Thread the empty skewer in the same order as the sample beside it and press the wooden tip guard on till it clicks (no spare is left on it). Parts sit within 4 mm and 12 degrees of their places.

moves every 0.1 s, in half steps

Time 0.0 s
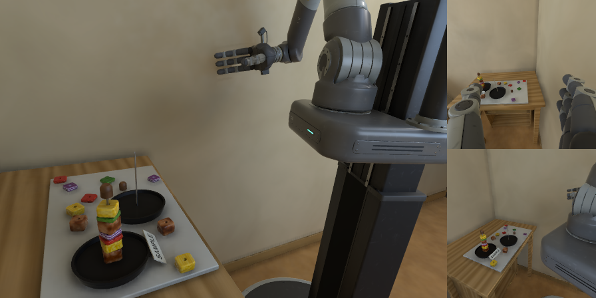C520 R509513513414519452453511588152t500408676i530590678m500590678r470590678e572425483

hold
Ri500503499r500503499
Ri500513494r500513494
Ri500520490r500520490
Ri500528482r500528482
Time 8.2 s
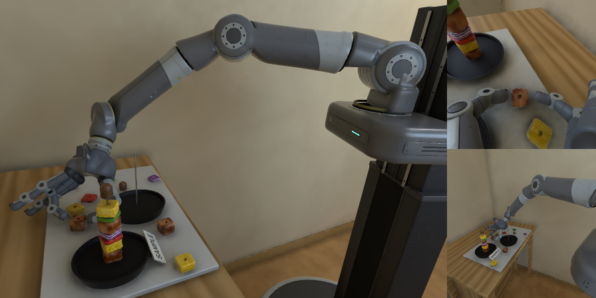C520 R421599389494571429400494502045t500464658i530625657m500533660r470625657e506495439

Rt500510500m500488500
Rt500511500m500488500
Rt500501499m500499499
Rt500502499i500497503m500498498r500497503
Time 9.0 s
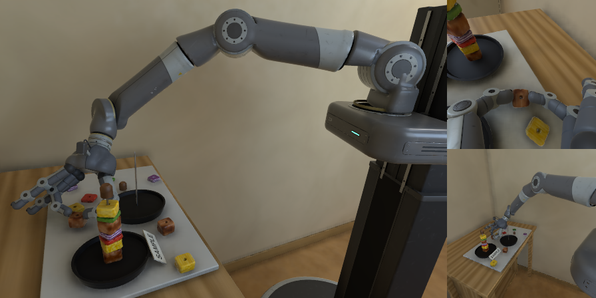C520 R420596389492571430400493504025t500473657i530616664m500522659r470616664e507492439

R493452515508516507500t500502500i500492506r500492506
R490452523510524507500i500492505r500492505
R490456529511530509500t500502500i500494504m500497499r500494504e524410496
R491460533513532511500t500503499i500495503m500496498r500495503
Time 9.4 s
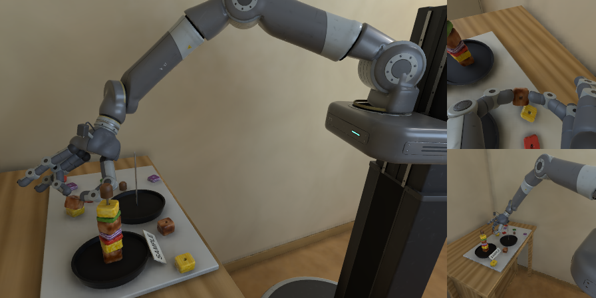C520 R418586395475575439404485522025t500474658i530608670m500522659r470608670e511474440

R493460534515532511500i500493504m500495498r500493504
R497458534513532511500t500504499i500493504r500493504
R502454532511532511500t500504498i500493504m500494497r500493504
R510450533511534509500i500494503r500494503
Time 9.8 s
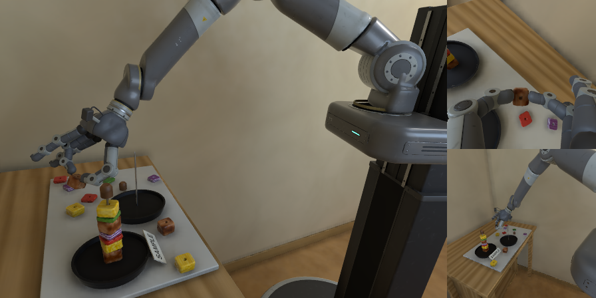C520 R417577403455577455414475544024t500474658i530600674m500522659r470600674e518457440

R516450527510534507500t500505498m500493497
R524452522508534505500i500497501r500497501
R531456516504536502500i500497501r500497501
R537460511500534500500
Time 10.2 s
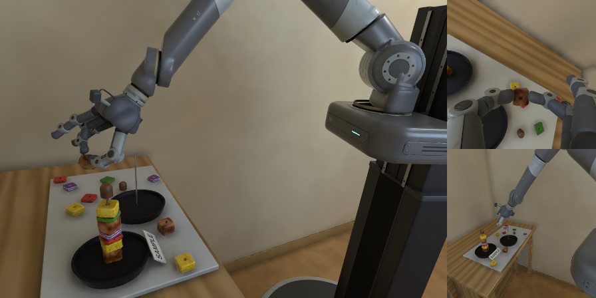C520 R423566408442577472429470564024t500475658i530596676m500522659r470596676e528443443

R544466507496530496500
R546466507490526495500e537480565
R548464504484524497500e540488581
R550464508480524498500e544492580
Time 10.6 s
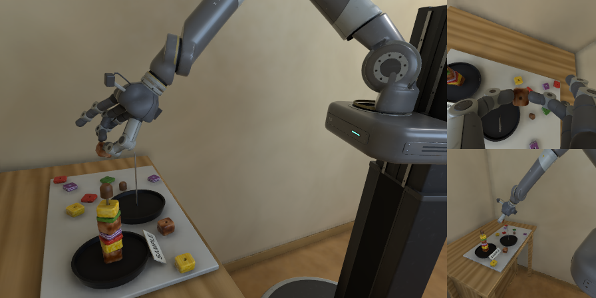C520 R433558410439576478444478580024t500475658i530595676m500522659r470595676e537438458

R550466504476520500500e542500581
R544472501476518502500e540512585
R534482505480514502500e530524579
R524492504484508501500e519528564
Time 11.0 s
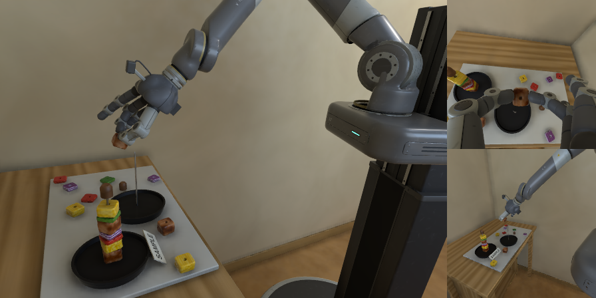C520 R442553410435572474455491589022t500475658i530595676m500521658r470595676e546440475

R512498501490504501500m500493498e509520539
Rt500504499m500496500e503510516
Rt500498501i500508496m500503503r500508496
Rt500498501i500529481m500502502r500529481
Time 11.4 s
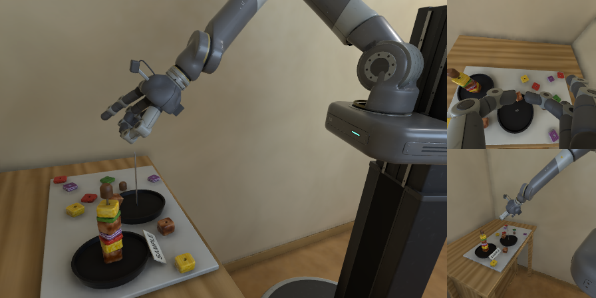C520 R443553410435571473456493590014t500479657i530599674m500517658r470599674e547443480

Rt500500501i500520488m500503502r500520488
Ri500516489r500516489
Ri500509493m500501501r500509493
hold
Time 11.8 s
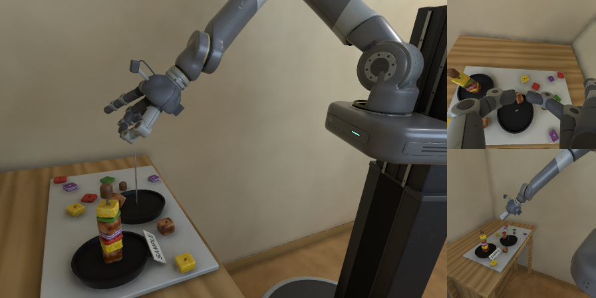C520 R443553410435571473456493589016t500479657i530621660m500518660r470621660e547443480

Ri500505496r500505496
R498500504t500494500m500506500
R487502511500498500500t500487502m500513500
R479508518498494498500
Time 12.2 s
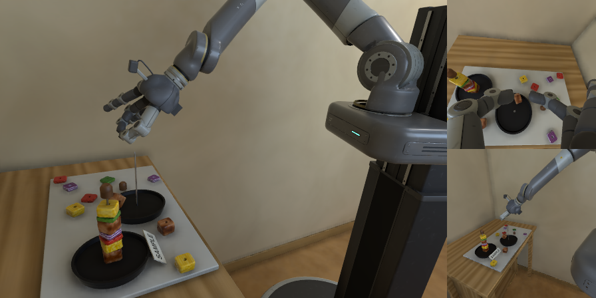C520 R441553412435571472455494589030t500472658i530624657m500526660r470624657e547443480

R479516516496488494500t500491501
R481524509495482492500
R488526499497478490500t500498499
R492526497499478488500e468476413
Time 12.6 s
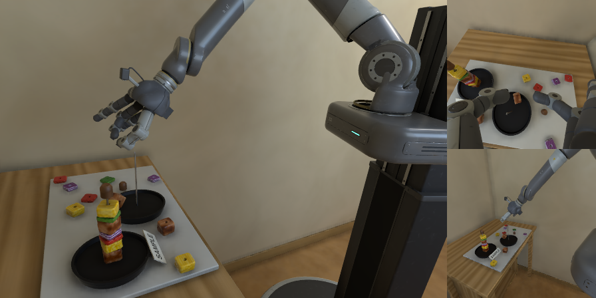C520 R437558413445574461442500582041t500466658i530624657m500531660r470624657e542439469

R494524494501478486500
R496530496506478480500
R494532496512480479500
R494530494520482477500
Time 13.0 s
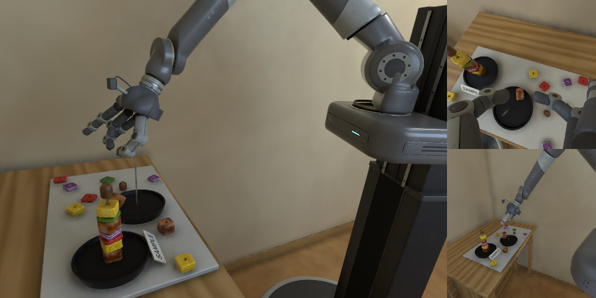C520 R437565412463583458430505571042t500466658i530624657m500531660r470624657e534439451

R494530496524486478500
R492526497526488478500
R494526498528488478500
R496524498528488478500
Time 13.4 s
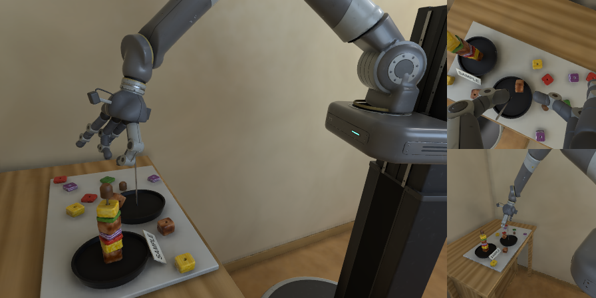C520 R436571412481594472424504565042t500466658i530624657m500531660r470624657e527444432

R496522496530488480500
R496522498530488480500
R498522496531490482500
R500522496531492484500
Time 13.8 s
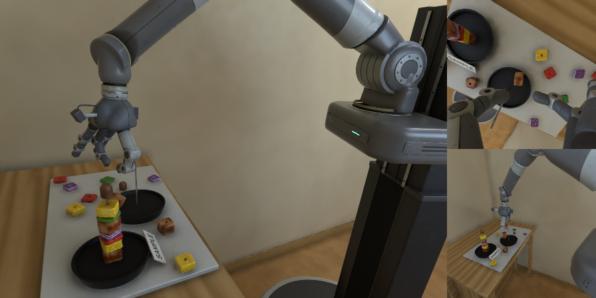C520 R435576412497600493419502559042t500466658i530624657m500531660r470624657e521452418

R500518494531492484500
R500518494533492486500
R501518492535494489500
R503518492535496489500
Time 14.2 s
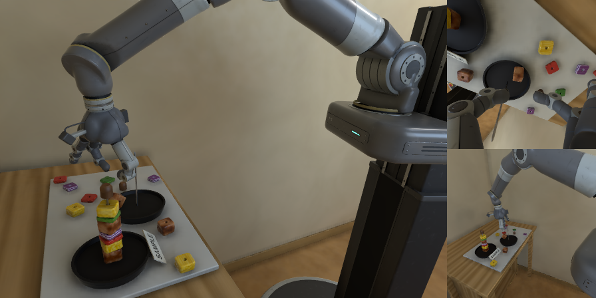C520 R436579411506598518417495555042t500466658i530624657m500531660r470624657e519463404

R501520492533496488500
R500522494533496490500
R502522494531498492500
R502524494525500494500
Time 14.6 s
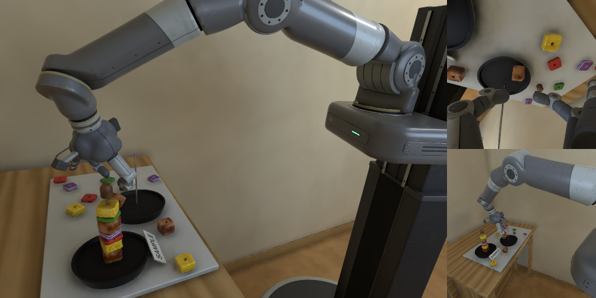C520 R436583410512591540415489552042t500466658i530624657m500531660r470624657e517477393

R500524496516500495500
R500516500508500497500
R502506502
R502502500
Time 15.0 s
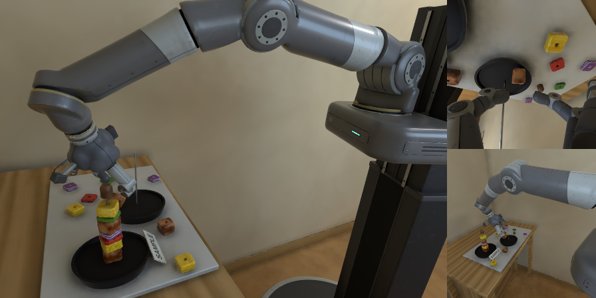C520 R436586410514588545415487551042t500466658i530624657m500531660r470624657e516485391

hold
hold
hold
hold
R500514502502500498500
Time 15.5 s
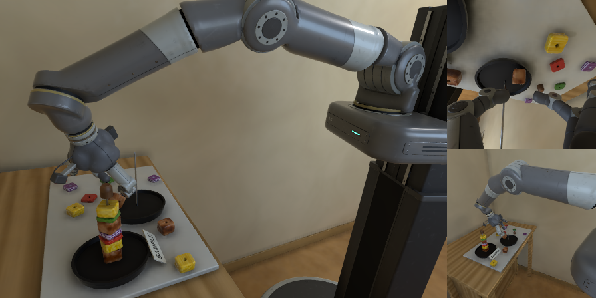C520 R436586410514588545415487551042t500466658i530624657m500531660r470624657e516485391

R498532500502500496500
R498552500502500494500
R498560500
R500542500
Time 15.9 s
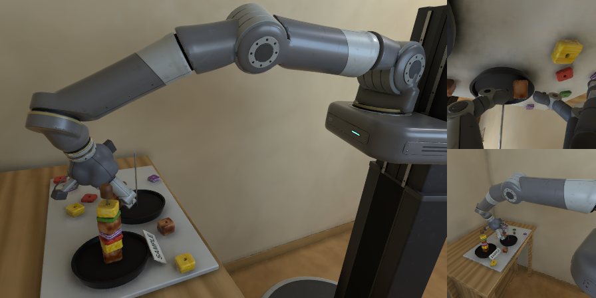C520 R436596410517587547415490551042t500466658i530624657m500531660r470624657e513497392

R500516500
hold
hold
hold
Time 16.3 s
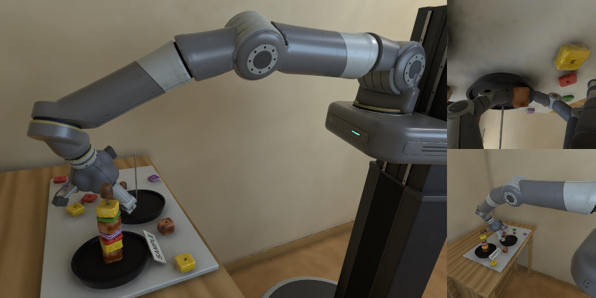C520 R436599410517587547415489551042t500466658i530624657m500531660r470624657e513498392

Rt500510500m500492500
Rt500514500m500488500
Rm500488500
Rt500509500m500490500
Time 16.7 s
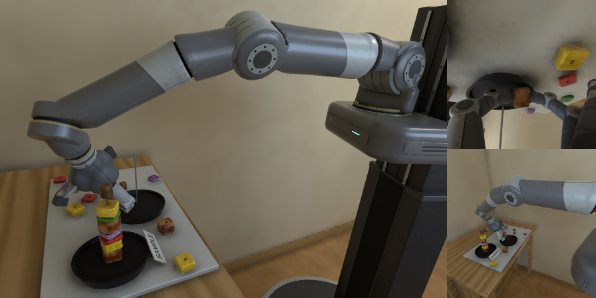C520 R436599410517587546415489551023t500476658i530624657m500522660r470624657e513498392

Rt500496499m500499499
Rt500497498i500498502m500496497r500498502
Rt500499497i500493506m500494496r500493506
Rt500502498m500494497
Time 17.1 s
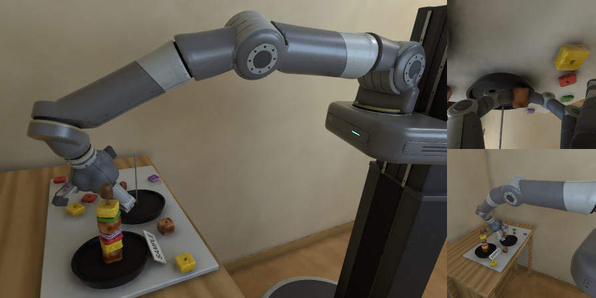C520 R436599410517587546415489551023t500474658i530622659m500520659r470622659e513498392

R498492500t500505498i500492506m500493498r500492506
R496478498498500500500i500492506r500492506
R492472495492498501500i500492506r500492506
R489476491486494505500t500505498i500492505r500492505
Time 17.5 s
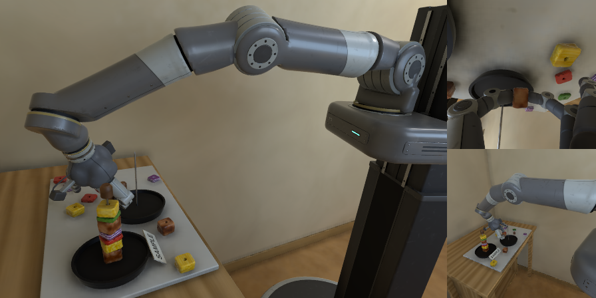C520 R435595409516588544414490551021t500475657i530613667m500519659r470613667e513495393

R483488489479490506500i500492505m500493498r500492505
R475500484475488508500i500492505r500492505
R473508482471486508500t500505498i500492505r500492505
R471508480469486510500i500492504r500492504
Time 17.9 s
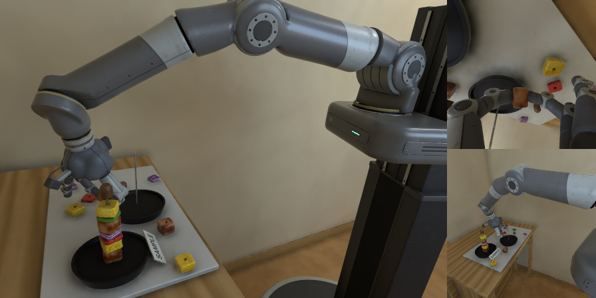C520 R430595406508595529411494544020t500475657i530603673m500519660r470603673e513486397

R474506478469486512500
R478504478469486514500
R480504478467486514500i500496501r500496501
R482506479467488514500
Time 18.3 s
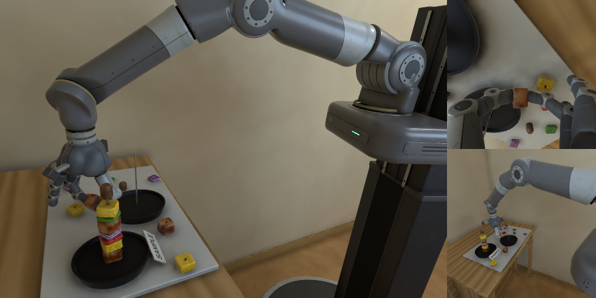C520 R425596400498600506407496535020t500475657i530597675m500519660r470597675e512479406

R483506481469488514500
R486506479469488516500
R486506477469488518500
R488504477469490518500
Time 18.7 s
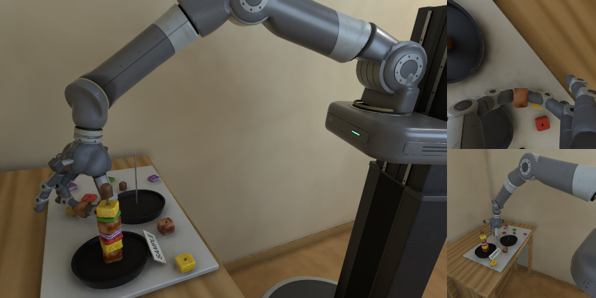C520 R421598395487598483404492528020t500475657i530594676m500519660r470594676e511475418

R490502477471490518500
R494502479473490518500
R495508482477492516500
R497520486481496513500
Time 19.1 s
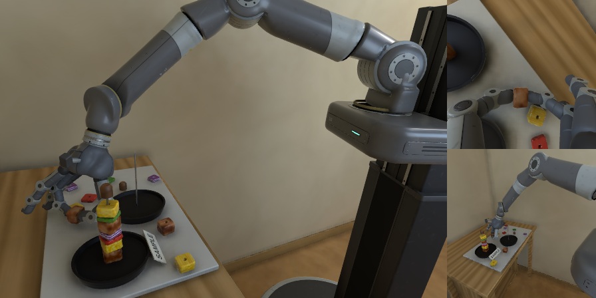C520 R419598390477590464404485523020t500475657i530594676m500519660r470594676e510475432

R499522490487498509500
R498514496494498504500
hold
hold
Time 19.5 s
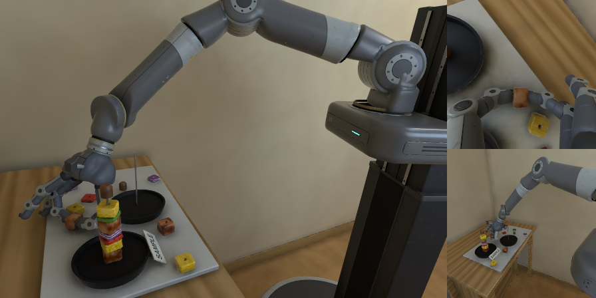C520 R418601388474587458404482523020t500475657i530594676m500519660r470594676e509478437

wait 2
R502502500t500503499m500496499
R502504500t500499500m500499500
Rt500498500m500501500
Rt500497500m500503500
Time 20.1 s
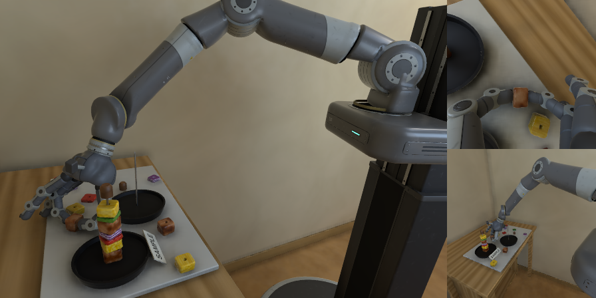C520 R418602388474587458404482523022t500474658i530594676m500519660r470594676e509478437

Rt500496500m500504500
R500496500t500492500i500509496m500510499r500509496
R500482500t500490501i500519490m500513499r500519490
R502468500502496500500t500492501m500511500
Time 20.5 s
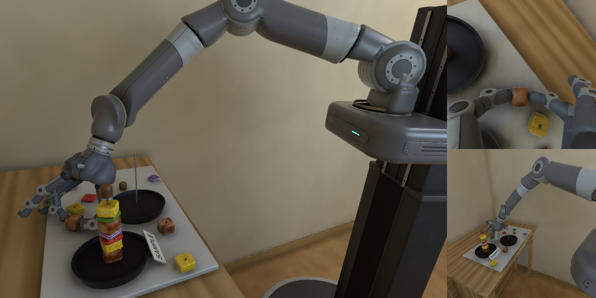C520 R418600388474587458404482523037t500467658i530602672m500528660r470602672e510477437

R504464500506490500500i500516490r500516490
R506470500510486503500t500499500i500513490r500513490
R506480500514480503500i500511491r500511491
R508490503516476503500
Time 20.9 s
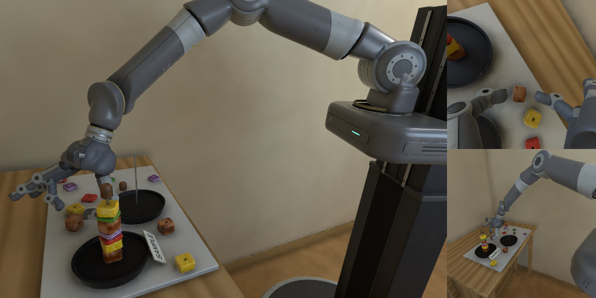C520 R420594389477589462403480511048t500463658i530620660m500534660r470620660e511472435

R508496501518474503500i500504497r500504497
R510502501518474503500
R508504503518474505500
R506502502518472505500
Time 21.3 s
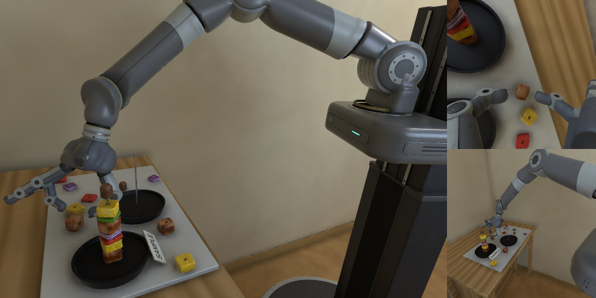C520 R421594389480593469404476488047t500463658i530625657m500534660r470625657e512470430

R506500502518474505500
R504498500518474505500
R502498500516474505500
R500496502516474505500
